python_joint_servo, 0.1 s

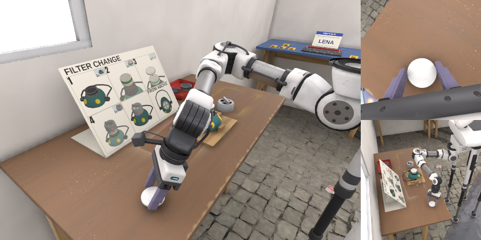R joints 11 99 -93 123 -107 71 66, 562 383 851, 27 32 -91, 76 -65 -1, 58. Torso joints 562. Base. Camera 299 646 1280, 49 -71 -51, -81 -58 2
arm.servo_j([0.199, 1.727, -1.623, 2.143, -1.865, 1.242, 1.159])
arm.gripper.move(0.058)
torso.move(0.562)
base.move(0.000, 0.000, 0.000)

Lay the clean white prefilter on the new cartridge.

arm.servo_j([0.202, 1.744, -1.593, 2.141, -1.830, 1.256, 1.149])
arm.gripper.move(0.049)
